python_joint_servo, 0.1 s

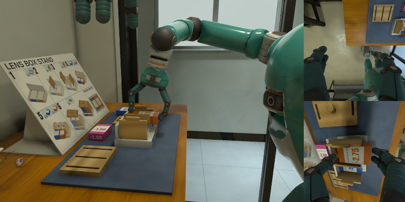R joints 129 55 -86 111 89 -80 -99, 512 -59 840, 22 1 -97, -97 -6 -22, 87, tips 0 -54 145, 12 50 147, -12 50 147. L joints 164 90 -98 91 -61 115 -52, 453 340 1102, 0 0 -100, 0 -100 0, 126, tips 0 75 145, 12 -74 147, -12 -74 147. Torso joints 327. Base. Camera 334 663 1070, 21 -94 -25, -98 -22 -1
right.servo_j([2.244, 0.962, -1.500, 1.931, 1.548, -1.390, -1.730])
right.gripper.move(0.087)
right.move_thumb(0.000, -0.054, 0.145)
right.move_index(0.012, 0.050, 0.147)
right.move_middle(-0.012, 0.050, 0.147)
left.servo_j([2.868, 1.563, -1.711, 1.584, -1.059, 2.013, -0.909])
left.gripper.move(0.126)
left.move_thumb(0.000, 0.075, 0.145)
left.move_index(0.012, -0.074, 0.147)
left.move_middle(-0.012, -0.074, 0.147)
torso.move(0.327)
base.move(0.000, 0.000, 0.000)

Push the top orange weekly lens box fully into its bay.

right.servo_j([2.242, 0.953, -1.502, 1.898, 1.505, -1.379, -1.747])
right.gripper.move(0.097)
right.move_thumb(0.000, -0.057, 0.145)
right.move_index(0.012, 0.055, 0.147)
right.move_middle(-0.012, 0.056, 0.147)
